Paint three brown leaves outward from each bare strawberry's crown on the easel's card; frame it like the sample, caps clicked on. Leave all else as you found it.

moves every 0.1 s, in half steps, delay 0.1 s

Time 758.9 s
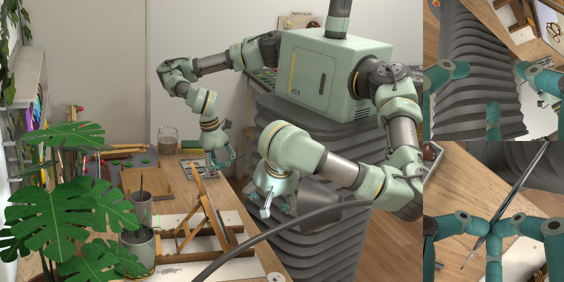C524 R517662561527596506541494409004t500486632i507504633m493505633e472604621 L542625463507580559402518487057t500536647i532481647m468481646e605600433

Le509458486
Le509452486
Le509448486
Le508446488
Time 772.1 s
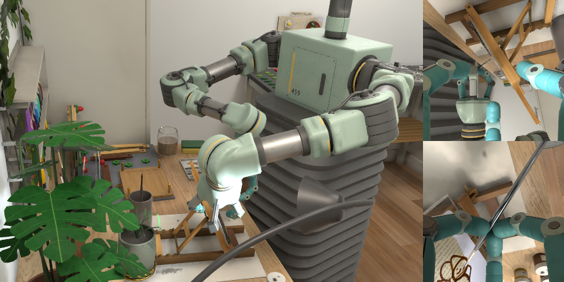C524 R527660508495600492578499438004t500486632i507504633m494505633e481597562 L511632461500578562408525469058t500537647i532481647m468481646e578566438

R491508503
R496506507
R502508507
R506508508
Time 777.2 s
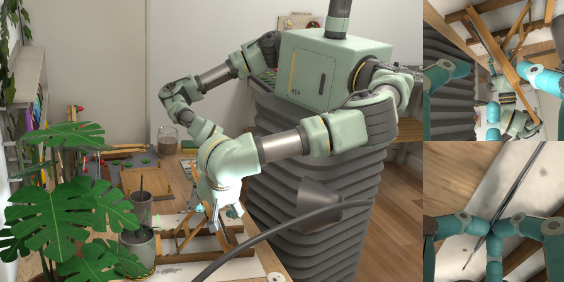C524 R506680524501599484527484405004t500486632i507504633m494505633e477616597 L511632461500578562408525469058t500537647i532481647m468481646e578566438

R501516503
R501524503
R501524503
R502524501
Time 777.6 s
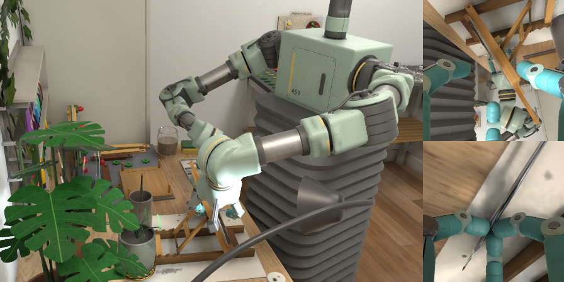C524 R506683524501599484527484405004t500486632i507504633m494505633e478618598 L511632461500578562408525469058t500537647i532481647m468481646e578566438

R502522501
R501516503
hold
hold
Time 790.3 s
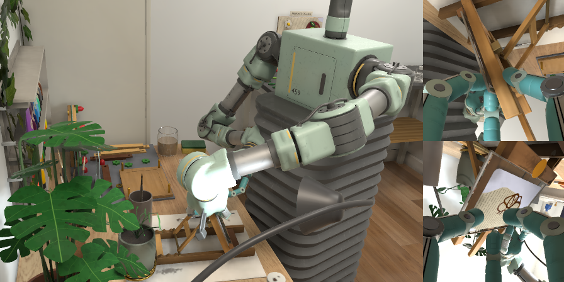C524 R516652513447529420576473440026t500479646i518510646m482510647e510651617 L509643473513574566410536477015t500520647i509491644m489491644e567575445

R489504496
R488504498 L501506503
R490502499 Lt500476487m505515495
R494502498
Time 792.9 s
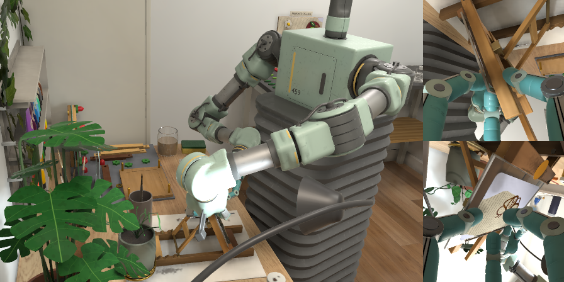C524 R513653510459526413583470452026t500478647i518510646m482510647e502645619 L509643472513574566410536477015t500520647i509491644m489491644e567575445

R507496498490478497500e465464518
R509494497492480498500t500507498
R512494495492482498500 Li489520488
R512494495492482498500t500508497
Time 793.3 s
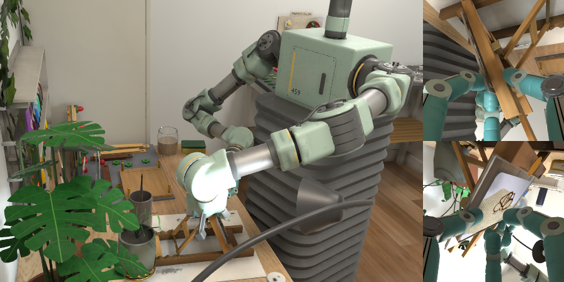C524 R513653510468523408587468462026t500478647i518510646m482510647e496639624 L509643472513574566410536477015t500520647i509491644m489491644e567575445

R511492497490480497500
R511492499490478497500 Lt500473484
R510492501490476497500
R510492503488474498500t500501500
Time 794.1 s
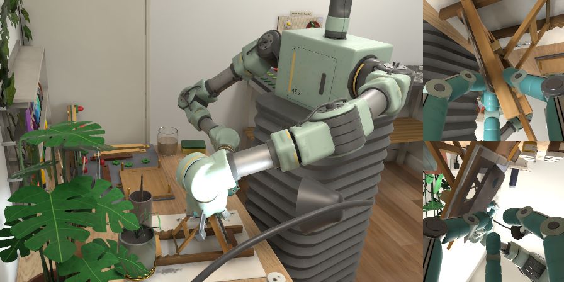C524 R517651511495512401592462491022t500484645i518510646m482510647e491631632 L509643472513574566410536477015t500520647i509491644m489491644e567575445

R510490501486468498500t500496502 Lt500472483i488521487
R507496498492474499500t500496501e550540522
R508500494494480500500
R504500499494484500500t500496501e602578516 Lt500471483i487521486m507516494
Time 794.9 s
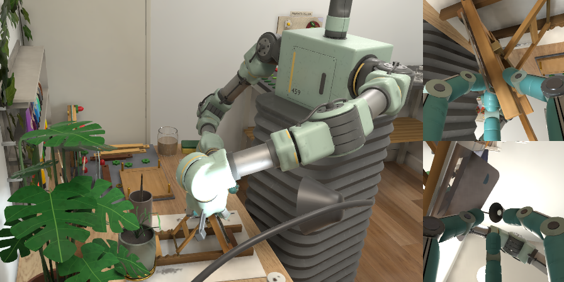C524 R519650512520502402590460518026t500479647i518510646m482510647e508643640 L509643472513574566410536477015t500520647i509491644m489491644e567575445

R502500488500502500500
R500498487502506501500 Li488522486
R499498489504510501500
R497498491506514502500t500499501
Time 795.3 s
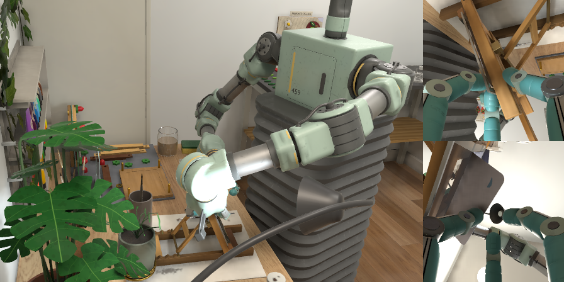C524 R519650509518502402590460516026t500479647i518510646m482510647e507643638 L509643472513574566410536477015t500520647i509491644m489491644e567575445

R494498494508520502500t500498501
R494500494510526501500
R497500491513532504500
R499498489515534505500t500494502
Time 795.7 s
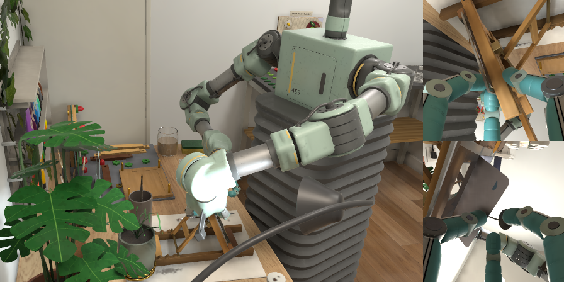C524 R518650508506507400592460503023t500483645i518510646m482510647e493633632 L509643472513574566410536477015t500520647i509491644m489491644e567575445

R502498488517536506500t500492503 Lm506515495
R502498488516536503500t500491503
R502500486515538505500t500490504
R502500486515538505500t500489504
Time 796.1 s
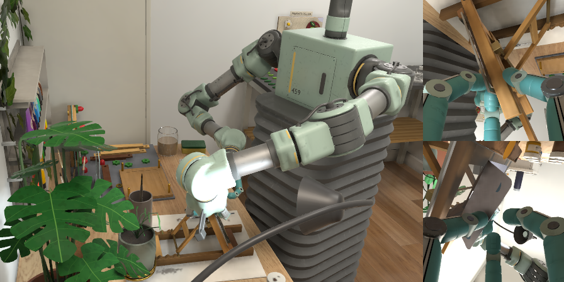C524 R518650507485516402591463480022t500484644i518510646m482510647e491634626 L509643472513574566410536477015t500520647i509491644m489491644e567575445

R502500488515532505500t500488505e536544448
Rt500487505e521526462
Rt500487505
Rt500487505
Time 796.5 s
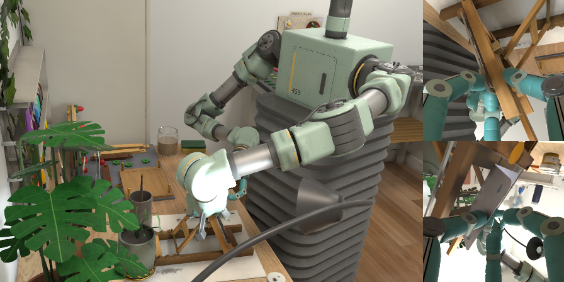C524 R519651506469523408587468463024t500482645i518510646m482510647e497641618 L509643472513574566410536477015t500520647i509491644m489492644e567575445

R496502494500502500500t500487504
hold
Rt500488504
hold
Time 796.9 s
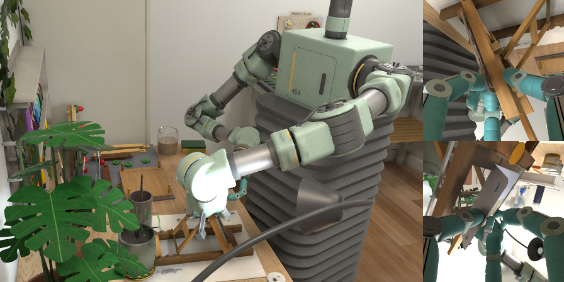C524 R519651506468523408587468462026t500478647i518510646m482510647e498642618 L509643472513574566410536477015t500520647i509491644m489492644e567575445

R496500494498492499500t500491503
R494500498492478498500t500492503 Li489522487
R493500502486464498500t500493503
R492498504480458496500t500494502
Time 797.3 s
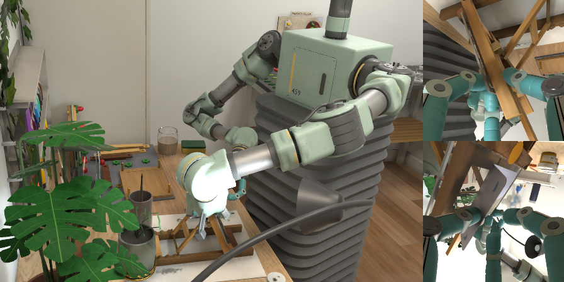C524 R518651506474521406589466468028t500476647i518510646m482510647e496640619 L509643472513574566410536477015t500520647i509491644m489491644e567575445

R494498504480456496500t500495502
R495496503480456496500t500496502
R497498503486462498500t500497501
R497500501492474499500t500498501e498490518
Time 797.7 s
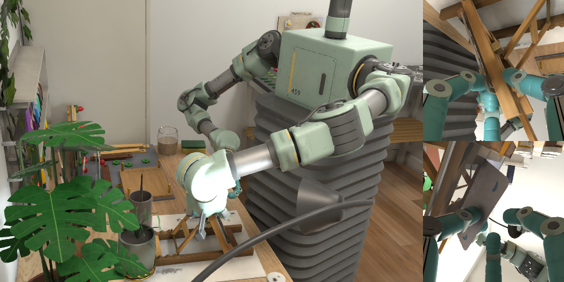C524 R518650507499510400592461496028t500475648i518510646m482510647e491633628 L509643472513574566410536477015t500520647i509491644m489491644e567575445

Rt500499501
Rt500500501
R503498499t500501500 Lt500471482
Rt500501499
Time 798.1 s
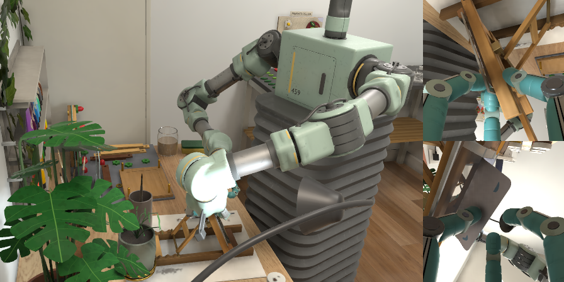C524 R518651507507508401592461504028t500476649i518510646m482510647e490631630 L509643472513574566410536477015t500520647i509491644m489491644e567575445

R501496498501504498500t500501499
R500498494503510499500t500502499 Lt500470482i488523486
R499498491506518502500 Lm507515494
R497500489511528504500t500502499
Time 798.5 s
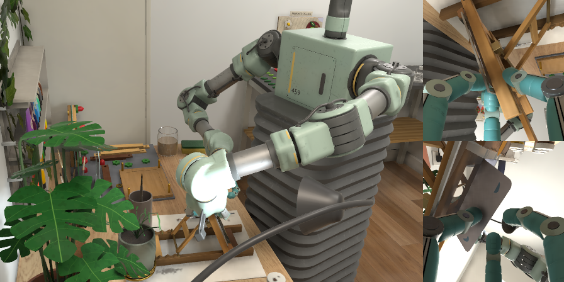C524 R518651507504509400592461500027t500478647i518510646m482510647e490631630 L509643472513574566410536477015t500520647i509491644m489491644e567575445

R497500489515534505500t500501499
R498500487517540506500 Lm507515495
R499500489515534505500e517530453
R501500492510522503500t500497502
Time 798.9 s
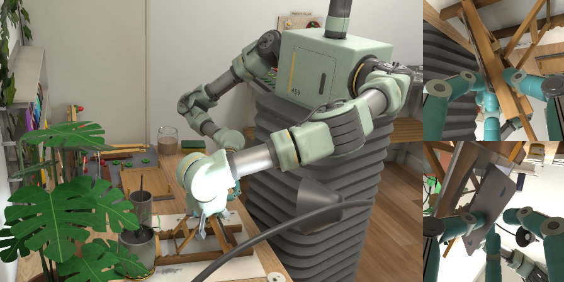C524 R517651505483517403591464478023t500483645i518510646m482510647e491634624 L509643472513574566410536477015t500520647i509491644m489491644e567575445

Rt500496503
R499500497t500495503
Rt500494503 Lm506515495
Rt500493503 Li489522487
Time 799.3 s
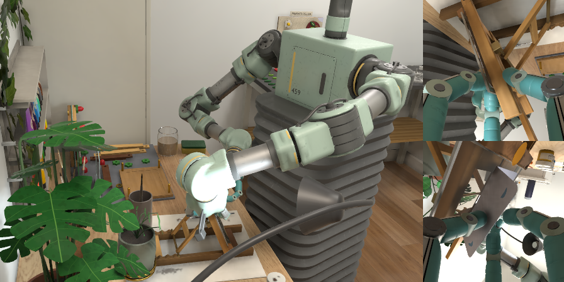C524 R517651505477520405589466471023t500483645i518510646m482510647e493637620 L509643472513574566410536477015t500520647i509491644m489491644e567575445

R499500496502506501500t500496502i496498500m505497500
R500500494508518502500t500497501
R500500494510524503500t500498501i496497500m505497500
R500500494508518502500i496497500m505497499
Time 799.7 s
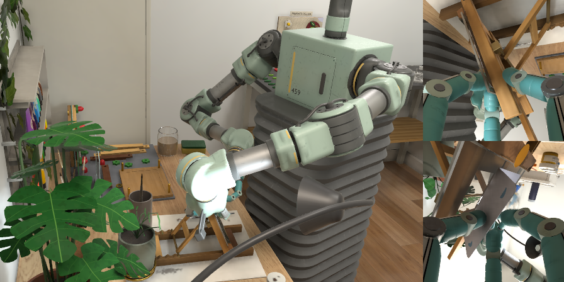C524 R516652505472522407588467466018t500482645i515509646m486508647e494638619 L509643472513574566410536477015t500520647i509491644m489491644e567575445

R497500495i496497500m505497499
R494502498i496498500m505497500
R492502499i495498500m504498500
R491502501i496498500m504498500
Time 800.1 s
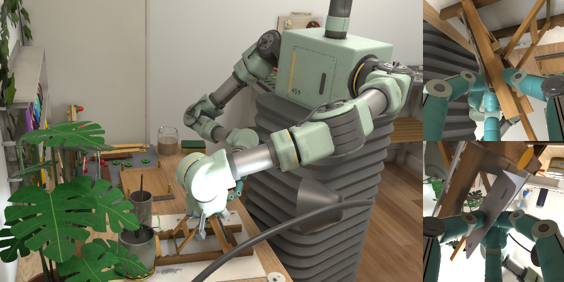C524 R516652505466524409586468460011t500483645i511506647m491505647e497641616 L509643472513574566410536477015t500520647i509491644m489491644e567575445

R492502499i495497500m505498500
Ri495497500m504498500
R496500499t500501500i496498497m504498497
Rt500510496i485492489m515492489
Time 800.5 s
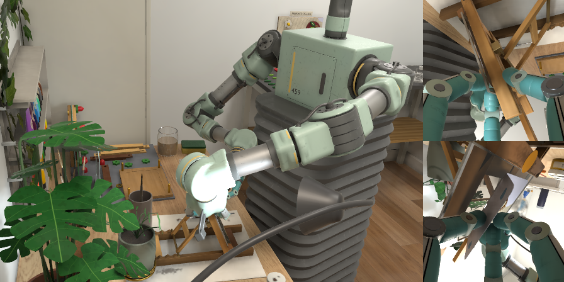C524 R515652505466524409586468460006t500482645i507504648m494503647e497641617 L509643472513574566410536477015t500520647i509491644m489491644e567575445

Rt500520489i473485476m527485476
Rt500527483i466482466m534483466
Rt500524484 Lt500471482
Rm533484467
hold
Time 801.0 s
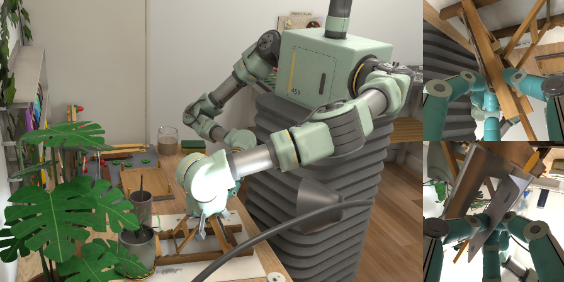C524 R514653505466524409586468460000t500488643i505499644m496499644e497641617 L509643472513574566410536477015t500520647i509491644m489491644e567575445

Rt500523485 Lt500470482m507515495
R501498503498496499500
R499498504494488498500
R496498507492480498500
R498498508489474496500
R502496507489470496500 Lt500471482m506515495
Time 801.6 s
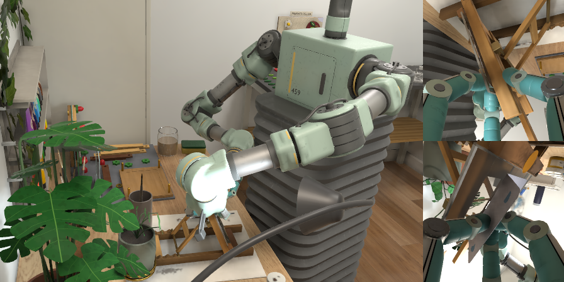C524 R514653505471522407588467465000t500488643i505499644m496499644e494638620 L509643472513574566410536477015t500520647i509491644m489491644e567575445

R504494508488470498500e470462528
R504494508488470498500
R501496504486470498500
R501496504487470496500 Lm506515494
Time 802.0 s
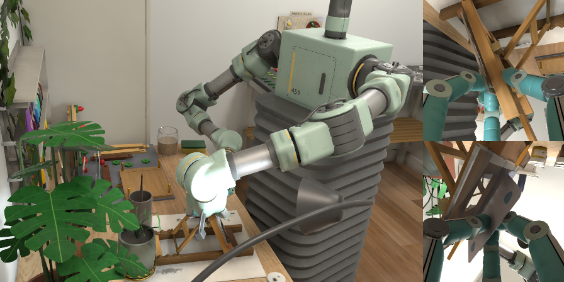C524 R515652506488515402592463483000t500489643i505499644m496499644e490632625 L509643473513574566410536477014t500520647i509491644m489491644e567575445

R501496504486470498500
R499498504490476499500 Lt500471483i490522488
Li490522487m507515494
R499502497498494499500 Lt500471482i490523487
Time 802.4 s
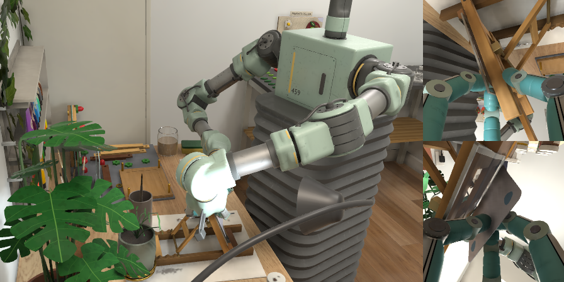C524 R515651507506507400592461502000t500489643i505499644m496499644e491631631 L509643472513574566410536477014t500520646i508491644m489491644e567575445

hold
hold
Lm506515494
R500498500 Lt500483492i494513494m505506497
R504496508 L505502504t500498500i499501500m500501500
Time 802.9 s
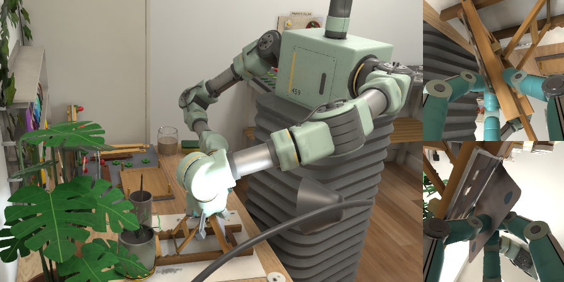C524 R516652508508507401592461505000t500490643i505500644m496499644e491632632 L509643472513575565410536477014t500520646i508491643m490491644e567575445

R506492521 L505500504t500501500i501499500m499500500
R510484535500498500500 L505496504t500503500i503499500m497500500
R507476551502498501500 L504494506t500504499i505499500m496499500
R499462563504498501500e483448551 Lt500507500i511497502m491497501
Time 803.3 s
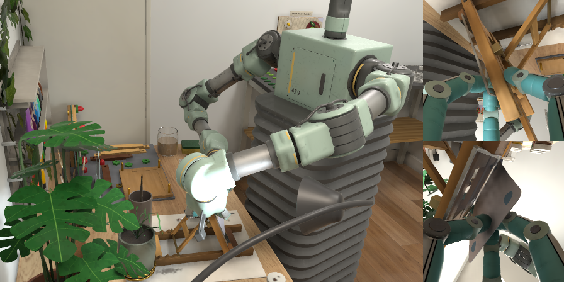C524 R516651510509507401592461505000t500489643i505500644m496499644e492631635 L509644472513574566410536477018t500522647i508489643m489490644e567575445

R487458572506498502500e480434561 Lt500515500i520493503m481492502
R481460580510496503500 L502496501t500514500i520492502m481491501
R476472587516492503500 Li515494501m486494501
R471476596523488505500 Lt500503500
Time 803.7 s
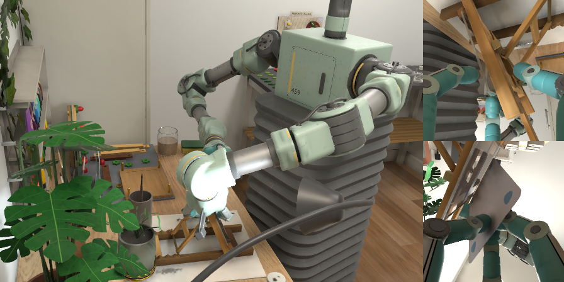C524 R514645522510511401592462505000t500489643i505500644m496499644e489621646 L509643473513575565410536477049t500536647i526484646m473484646e567575445

R463478602531486508500
R460478605533484509500
R456482597534488505500 L502490494
R453488586533494496500 L500476481
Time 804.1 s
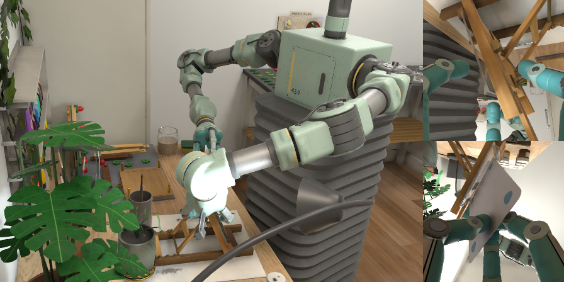C524 R508642540516528405593464506000t500489643i505500644m496499644e488600660 L509643473513574565410536477061t500539647i533481646m467481646e567575445

R449494568529502488500 L500462468
R442502551526510479500 L500454462
R439508539524516472500 L506454462
R435508532523522468500 L520454464
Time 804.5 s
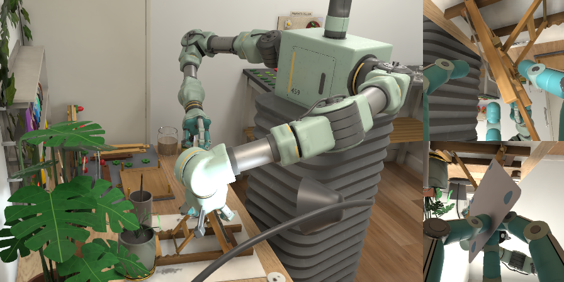C524 R499642554519543412591459500000t500489643i505500644m496499644e490585669 L508638468513575565410536477061t500539647i533481646m467481646e566572445

R433508531523524468500 L538456472
R434510529521524467500 L557458485
R434510529521524467500 L558466498e552466470
R434510529521524467500 L539478502
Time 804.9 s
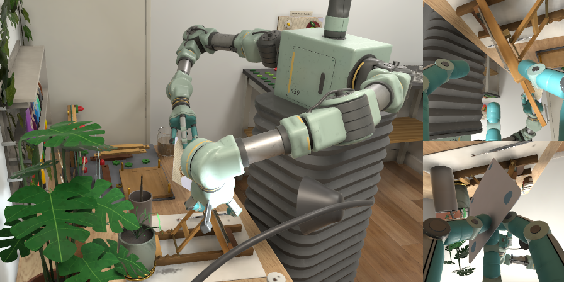C524 R487644560517552416580443481000t500489643i505500644m496499644e491582670 L513631463513575565410536477061t500539647i533481646m467481646e571567442

R434508529523524468500
R432510528523524468500
R432510528523524468500
R432510528523524468500
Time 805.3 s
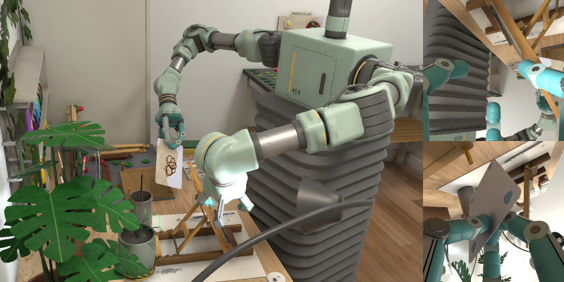C524 R475647565516559421563432462000t500489643i505500644m496499644e491581670 L517628463513575565410536477061t500539647i533481646m467481646e576564439

R434508529522524469500
R434508529521524469500
R434510529521524467500
R434510529521524467500
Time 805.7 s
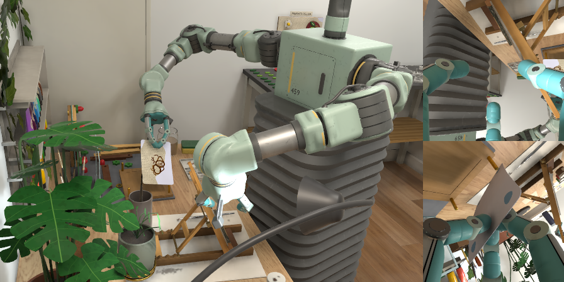C524 R463649570518566427542428445000t500489643i505500644m496499644e488581667 L517628463513575565410536477061t500539647i533481646m467481646e576564439

R444508524519520473500i466484467 L504498501
R466504514512512483500
hold
hold
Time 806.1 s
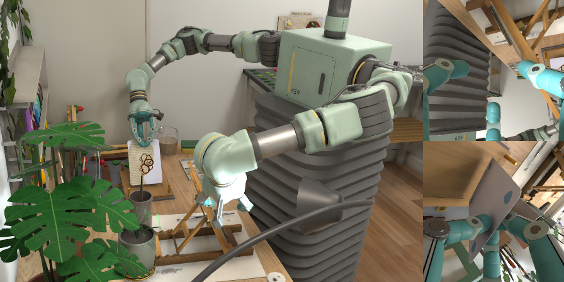C524 R452651575521570432522429433000t500489643i505500644m496499644e485581662 L517629464513575565410536477061t500539647i533481646m467481646e576564439

hold
hold
hold
L503498499
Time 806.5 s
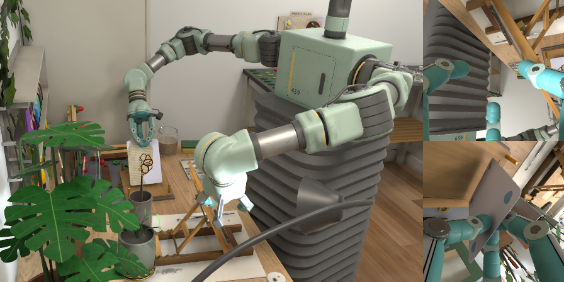C524 R452651575522570432521429433000t500489643i505500644m496499644e484581662 L517628464513575565410536477061t500539647i533481646m467481646e576564439

R505496497
R505496497 L505498497
hold
hold
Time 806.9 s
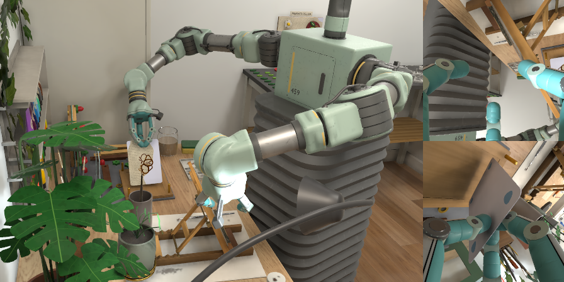C524 R452651575522570432521429433000t500489643i505500644m496499644e484581662 L517628463513575565410536477061t500539647i533481646m467481646e576564439

hold
R507500485
R514502471
R519506456
R519506456
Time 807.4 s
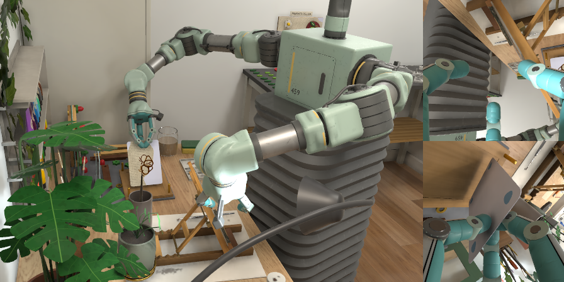C524 R453652573522570432521429433000t500489643i505500644m496499644e484582661 L517628463513575565410536477061t500539647i533481646m467481646e576564439

R512508468
R508512488
R500522513
R495530530
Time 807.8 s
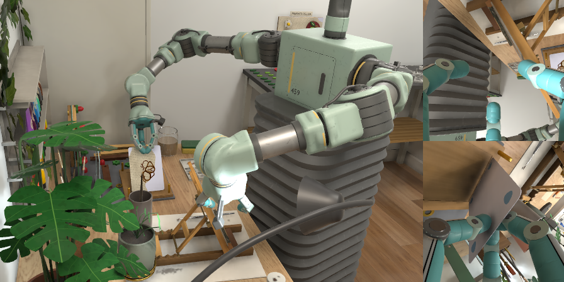C524 R455653567522571432521429433000t500489643i505500644m496499644e482583658 L517629463513574565410536477061t500539647i533481646m467481646e576564439

R490536537
R491538535
R493540529
R496540524
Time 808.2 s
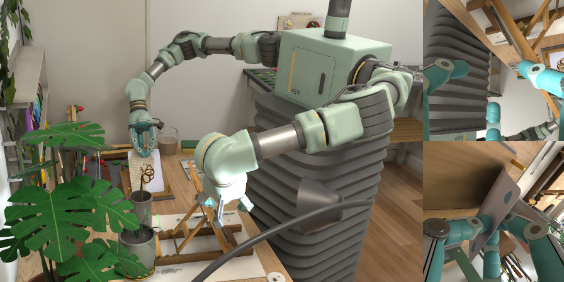C524 R453660572522570432521429433000t500489643i505500644m496499644e483585659 L517628463513575565410536477061t500539647i533481646m467481646e576564439

R496538520
R497538516
R499538510
R502536507
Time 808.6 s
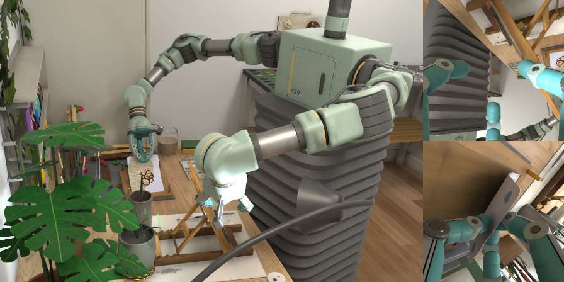C524 R452667576522570432521429433000t500489643i505500644m496499644e483588658 L517628463513575565410536477061t500539647i533481646m467481646e576564439

R501524503
hold
hold
hold
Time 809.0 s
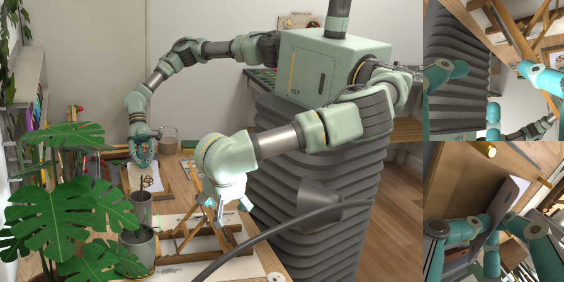C524 R452672577522570432521429433000t500489643i505499644m496499644e482591657 L517628463513575565410536477061t500539647i533481646m467481646e576564439

R504498499
R504502499
R504504501
R504508499
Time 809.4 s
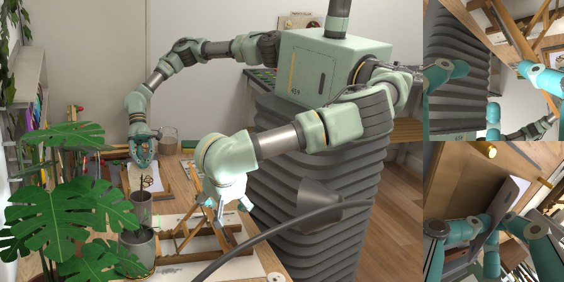C524 R452673577521570432521429433000t500489643i505499644m496499644e482591657 L517628463513575565410536477061t500539647i533481646m467481646e576564439

R504506499
R505506497
R504504499
hold
